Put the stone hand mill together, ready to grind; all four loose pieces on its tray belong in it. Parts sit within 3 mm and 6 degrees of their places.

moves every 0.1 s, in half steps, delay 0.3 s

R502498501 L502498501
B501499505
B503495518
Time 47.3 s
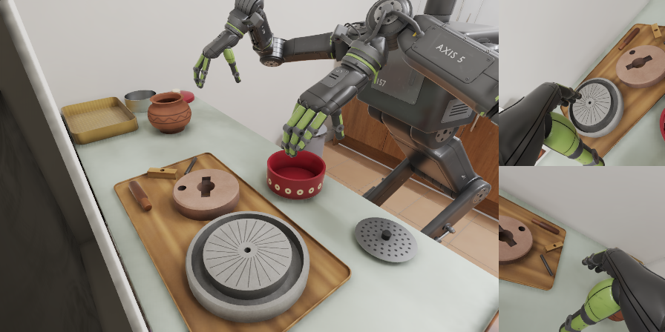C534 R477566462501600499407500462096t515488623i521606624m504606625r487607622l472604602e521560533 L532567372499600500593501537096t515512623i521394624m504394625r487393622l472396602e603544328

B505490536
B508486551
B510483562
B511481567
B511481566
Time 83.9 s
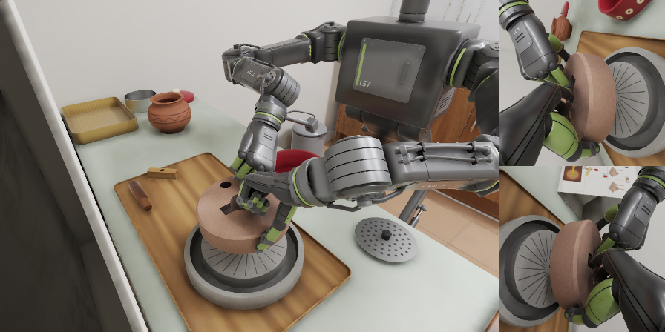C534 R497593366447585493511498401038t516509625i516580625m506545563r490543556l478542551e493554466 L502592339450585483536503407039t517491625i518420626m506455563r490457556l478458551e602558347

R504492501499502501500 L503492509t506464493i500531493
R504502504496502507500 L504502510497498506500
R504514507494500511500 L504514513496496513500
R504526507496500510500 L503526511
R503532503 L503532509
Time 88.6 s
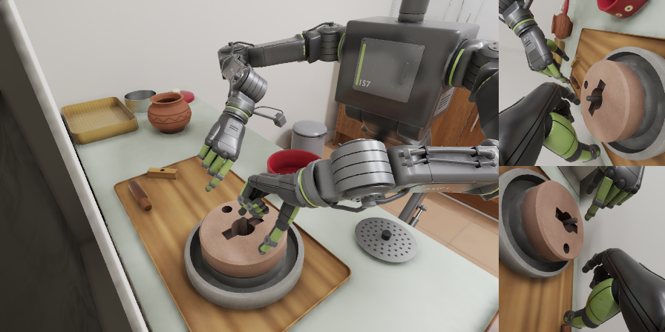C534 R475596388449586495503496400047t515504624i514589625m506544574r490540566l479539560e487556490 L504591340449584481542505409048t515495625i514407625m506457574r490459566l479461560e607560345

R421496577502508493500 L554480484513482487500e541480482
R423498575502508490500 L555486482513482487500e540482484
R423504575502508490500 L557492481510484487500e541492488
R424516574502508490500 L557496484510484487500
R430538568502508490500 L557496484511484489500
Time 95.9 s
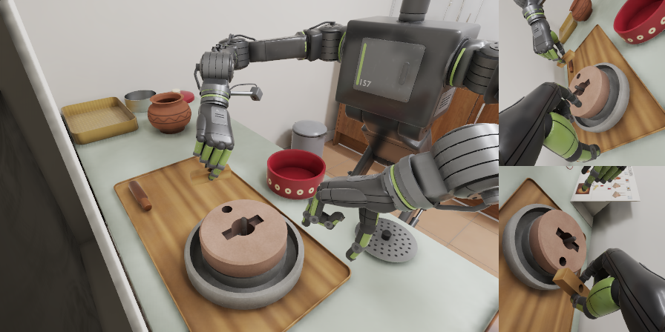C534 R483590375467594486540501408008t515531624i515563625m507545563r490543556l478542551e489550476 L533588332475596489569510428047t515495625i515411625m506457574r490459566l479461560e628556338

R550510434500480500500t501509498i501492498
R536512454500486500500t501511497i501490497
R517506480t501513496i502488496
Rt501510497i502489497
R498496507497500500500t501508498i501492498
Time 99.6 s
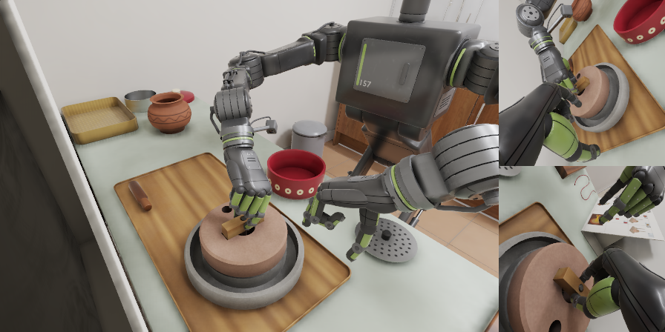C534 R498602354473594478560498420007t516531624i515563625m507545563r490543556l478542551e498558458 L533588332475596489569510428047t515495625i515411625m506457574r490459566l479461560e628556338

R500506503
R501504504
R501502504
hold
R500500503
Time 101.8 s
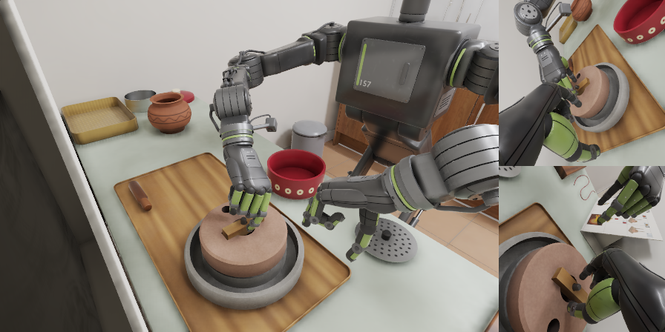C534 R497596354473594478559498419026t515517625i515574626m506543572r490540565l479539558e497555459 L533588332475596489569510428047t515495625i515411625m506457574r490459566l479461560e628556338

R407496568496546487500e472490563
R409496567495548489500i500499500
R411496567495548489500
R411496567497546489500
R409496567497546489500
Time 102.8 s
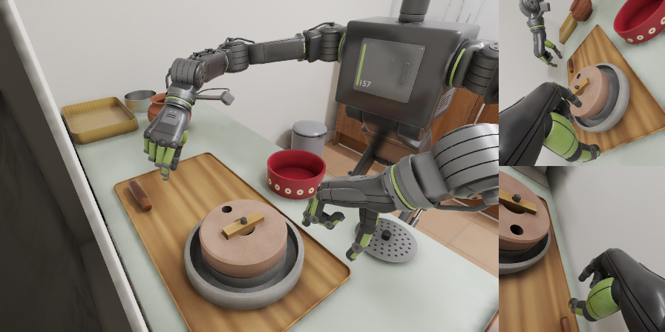C534 R451593387480598491479487403018t515523625i515570626m506543574r490540566l478539559e487553488 L533588332475596489569510428047t515495625i515411625m506457574r490459566l479461560e628556338

R413526562496550487500e501502507
R423548555496550487500e502514493
R436568546496548490500e503526483
R454580533497538491500
R470576524499528496500
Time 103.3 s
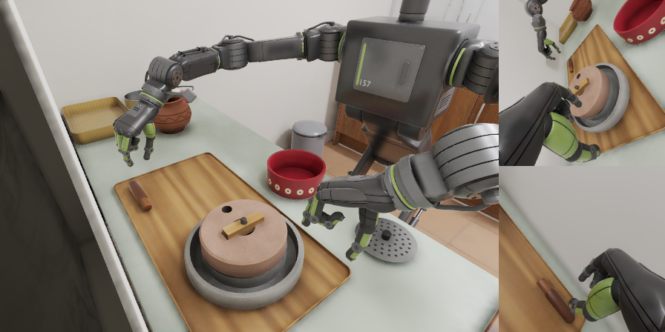C534 R427599404489599494437489423018t515523625i515570626m506543574r490540566l478539559e487553492 L533588332475596489569510428047t515495625i515411625m506457574r490459566l479461560e628556338

R487546513499514499500
hold
R501496501
hold
R503498500t500495500i500505500
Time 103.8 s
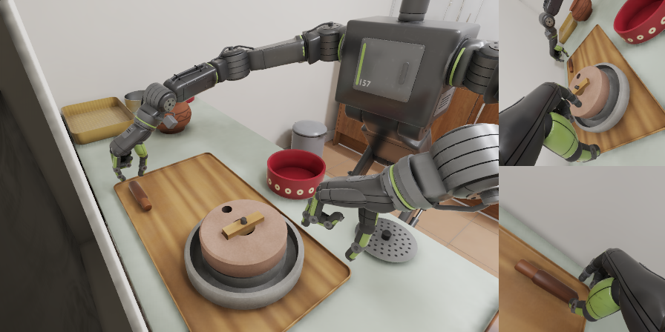C534 R420614409493600495421491439018t515523625i515570626m506543574r490540566l478539559e488559489 L533588332475596489569510428047t515495625i515411625m506457574r490459566l479461560e628556338

R501510499500502500500
R501524499
R500530500500502500500
R500530500
R500530500500502500500
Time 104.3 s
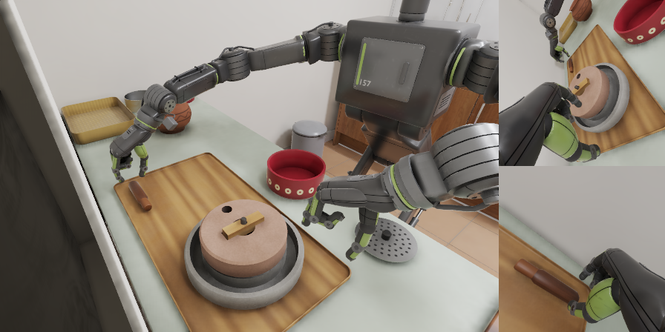C534 R420617409492600495421491439025t515519625i515575626m506544574r490540566l478539559e488561487 L533588332475596489569510428047t515495625i515411625m506457574r490459566l479461560e628556338

R500528500
R501518499
hold
hold
hold
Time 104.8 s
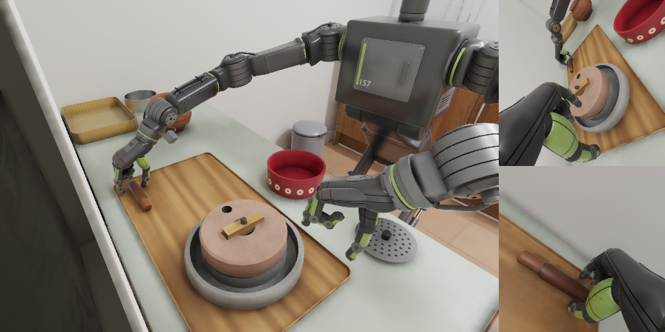C534 R419624408493600495420491440026t515518625i515575626m506544574r490540566l478539559e489564484 L533588332475596489569510428047t515495625i515411625m506457574r490459566l479461560e628556338

Rt500507500i500494500
hold
Rt501507500i500494500
Rt501507500i500494500
Rt501507500i500494500
Rt500507499i500494499
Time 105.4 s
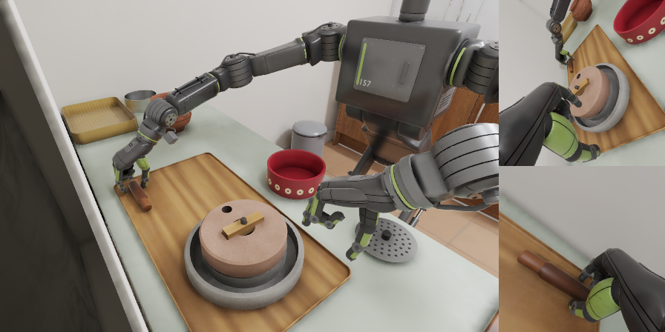C534 R419624408493600495420491440019t514522625i515570626m506544574r490540566l478539559e489564484 L533588332475596489569510428047t515495625i515411625m506457574r490459566l479461560e628556338

Rt500508499i500493500
Rt500504499i500497499
Rt501507498i501495498m500500498r500500498l501500499
Ri501495498m500500497r500500497l501500497
Rm500500497
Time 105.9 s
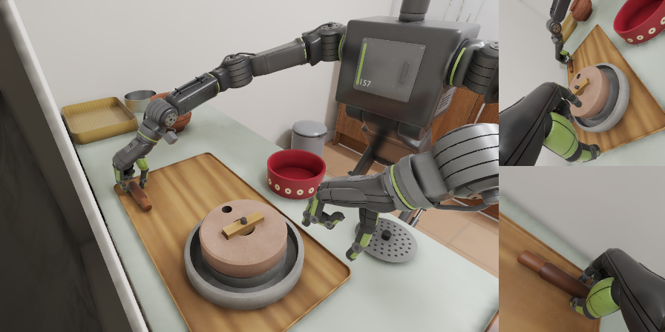C534 R419624408493600495420491440012t515526625i515564626m506544574r490540566l478539559e489564484 L533588332475596489569510428047t515495625i515411625m506457574r490459566l479461560e628556338

Rm500500497r500500497
Rm500500497r500501498l500501498
hold
hold
R501484501
R503468500
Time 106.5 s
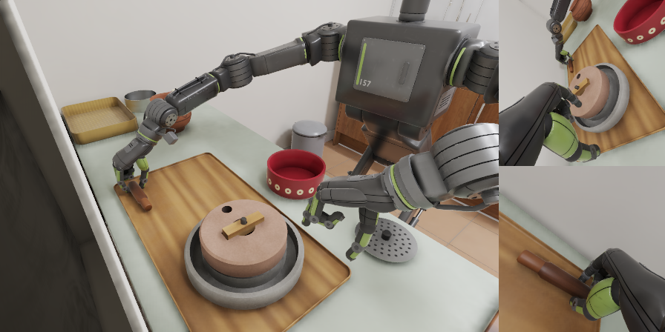C534 R419624408493600495420491440012t515527624i515564625m506544569r490541561l479540555e489564484 L533588332475596489569510428047t515495625i515411625m506457574r490459566l479461560e628556338

R507450496
R513440490
R519434482e493470496
R523436475e495470489
R527442468e499472484
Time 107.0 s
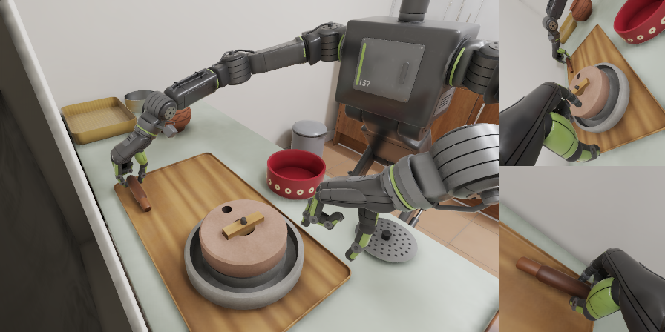C534 R420616407492600495420491440012t515527624i515564625m506544569r490541561l479540555e488561486 L533588332475596489569510428047t515495625i515411625m506457574r490459566l479461560e628556338

R530448462e500474477
R533456459
R532466461
R520478475
R509492492
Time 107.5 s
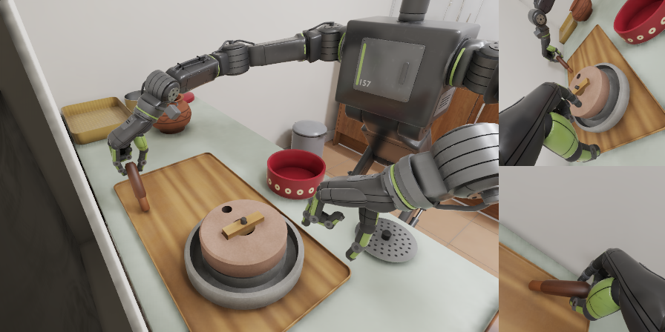C534 R427602398492600495420491440012t515527624i515564625m506544569r490541561l479540555e488553483 L533588332475596489569510428047t515495625i515411625m506457574r490459566l479461560e628556338

hold
hold
R506472500t501513497i501488496
R513446496501498501500t503523493i504477492m500500499r500500499l500500499
R531424486506496503500t504533487i506469486m500500497r500501497l500501498
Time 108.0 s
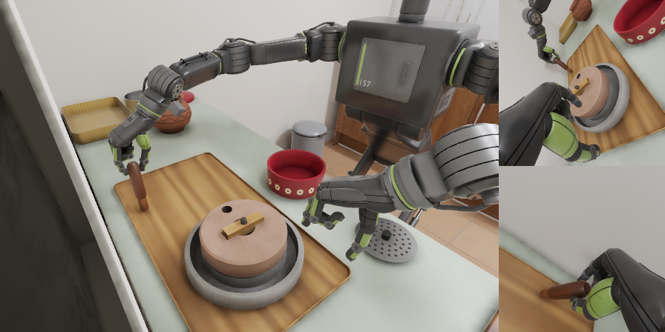C534 R429599395492600495420491440012t515527624i515564625m506544569r490541561l479540555e488552481 L533588332475596489569510428047t515495625i515411625m506457574r490459566l479461560e628556338

R548418478508492503500i506469486
R561416471510490504500m500500497r500501497l500501498
R568424467510490504500m500500497l500501498
R577440461510490504500m500501498r499501498e510460468
R584456457510490504500
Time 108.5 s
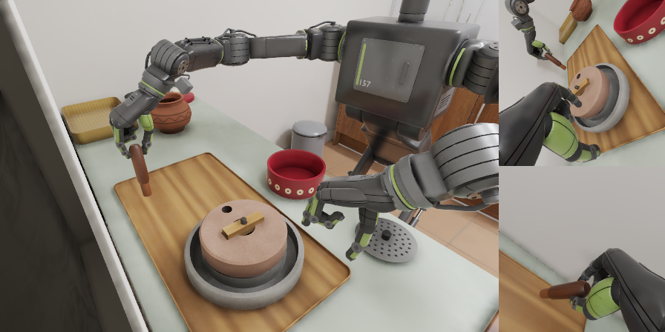C534 R438581391490599500424492436010t515528624i515563625m507544566r490542558l478541553e488544479 L533588332475596489569510428047t515495625i515411625m506457574r490459566l479461560e628556338

R591474456510492504500
R594488453510492504500
R594496453510490504500
R595498455510490504500e525486445
R595498455510490504500e529484444
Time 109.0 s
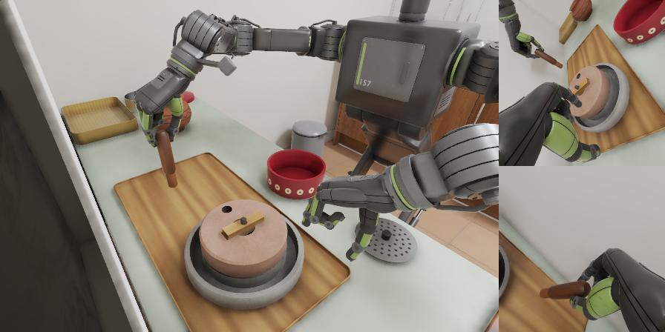C534 R461572379485599508430495429010t515528624i515563625m507545564r490543557l478542552e492537469 L533588332475596489569510428047t515495625i515411625m506457574r490459566l479461560e628556338

R594500456510492504500e533488442
R584508460508492503500
R570512466507494502500
R540508481504496501500
hold
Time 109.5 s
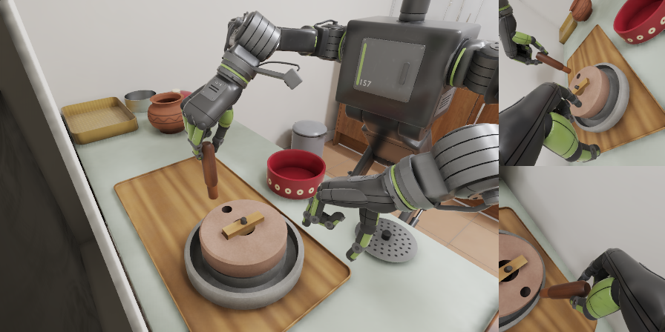C534 R485573367480597515436499423010t515528624i515563625m507545564r490543557l478542552e499534455 L533588332475596489569510428047t515495625i515411625m506457574r490459566l479461560e628556338

hold
hold
R494508511497500500500
R490516518494500503500
R490514515
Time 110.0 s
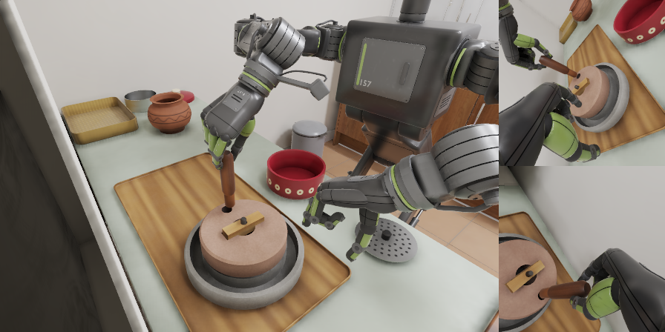C534 R490574365479596517438500422010t515528624i515563625m507545564r490543557l478542552e501535452 L533588332475596489569510428047t515495625i515411625m506457574r490459566l479461560e628556338

R496508507499500501500
R500504503
R501504501
R501506501
R500508503
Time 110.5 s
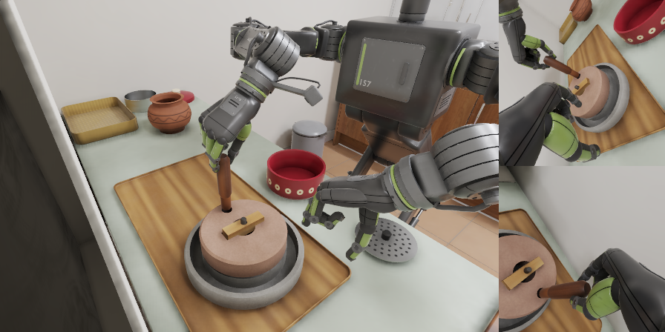C534 R488577367477596515437497422010t515528624i515563625m507545564r490543557l478542552e499537455 L533588332475596489569510428047t515495625i515411625m506457574r490459566l479461560e628556338

R501508504
R501508504
hold
hold
hold
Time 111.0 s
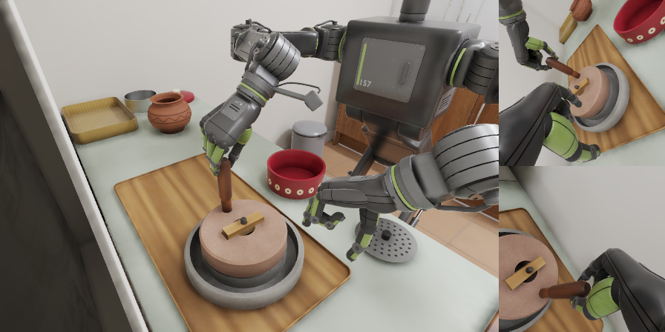C534 R488579366477596515438497422010t515529624i515563625m507545564r490543557l478542552e499538455 L533588332475596489569510428047t515495625i515411625m506457574r490459566l479461560e628556338

R500512503501500501500
R501522501
R501526501
R500528503
R499530504
R499532504
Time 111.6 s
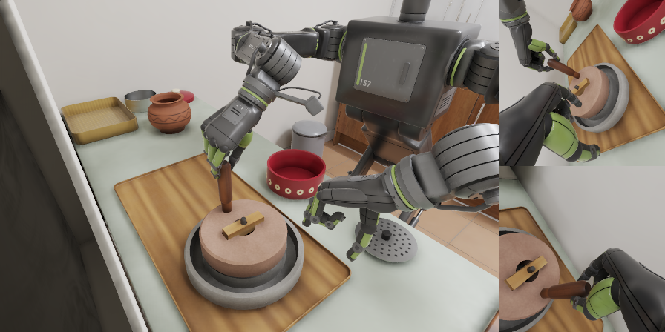C534 R488581366476596515438497422010t514529624i515563625m507545564r490543557l478542552e499539454 L533588332475596489569510428047t515495625i515411625m506457574r490459566l479461560e628556338

R499532504e500512497
R500530503e500510500
R501522504e500504500
Re500506500
hold
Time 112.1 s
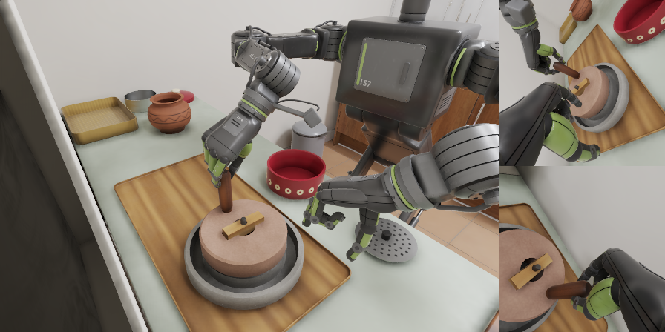C534 R488586366476596515438496422010t513529624i515563625m507545564r490543557l478542552e499541454 L533588332475596489569510428047t515495625i515411625m506457574r490459566l479461560e628556338

hold
R499514504t504525492i504476491m500500499 L507494502
R499506504t501509498i501492498 L514492500
R499502504t500499500i500501500m500500501 L520492500
R500496506t500497500i500503500m500500501 L520492500
